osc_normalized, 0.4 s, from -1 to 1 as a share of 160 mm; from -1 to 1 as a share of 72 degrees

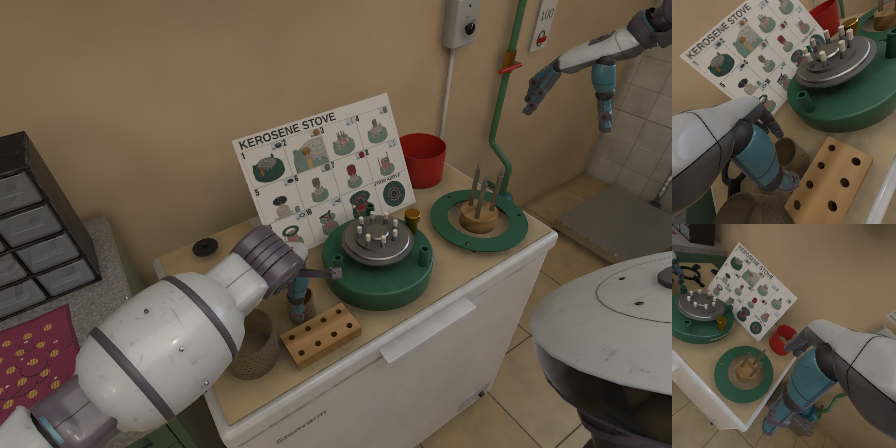R 595 -438 323, -1 0 -100, 94 34 -1, 119, tips 21 -14 152, 30 130 154, 6 130 155. L 650 157 76, 0 0 -100, -91 42 0, 47, tips 21 -12 153, 22 -104 155, 9 -55 93. Camera 143 308 720, 68 -33 -66, -48 -88 -5

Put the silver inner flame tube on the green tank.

[0.000, 0.000, 0.000, 0.000, 0.000, 0.000, -1.00, 0.000, 0.000, 0.000, 0.000, 0.000, 0.000, 0.000, 0.000, 0.000, 0.002, 0.003, -0.026, 0.000, 0.000, 0.000, 0.24, 0.003, -0.020, 0.000, 0.000, 0.010, 0.000, 0.000, 0.000, 0.000]
